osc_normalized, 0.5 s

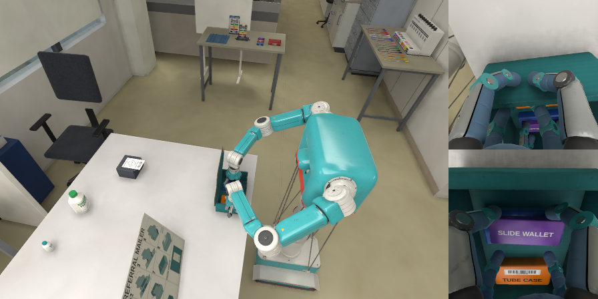R 468 -15 926, 1 -1 -100, -72 69 -1, 77, tips 0 -42 123, 42 0 123, 0 49 124, -46 0 124. L 441 154 938, -3 -16 -99, 79 60 -12, 15, tips 0 16 122, 13 0 122, 0 -12 122, -9 0 122. Base. Camera 415 871 2097, 9 -70 -71, -99 -14 2

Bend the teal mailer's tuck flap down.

[-0.002, 0.001, 0.493, 0.000, 0.000, 0.000, -0.11, 0.000, 0.000, 0.000, 0.000, 0.000, 0.000, 0.000, -0.046, -0.006, 0.007, 0.000, -0.005, 0.000, 0.000, 0.000, 0.000, 0.000, 0.000, 1.00, 0.000, 0.002, 0.007, 0.000, 0.000, 0.000, 0.000, 0.000, 0.000, 0.000, 0.000, 0.000, 0.000, 0.000, 0.000]
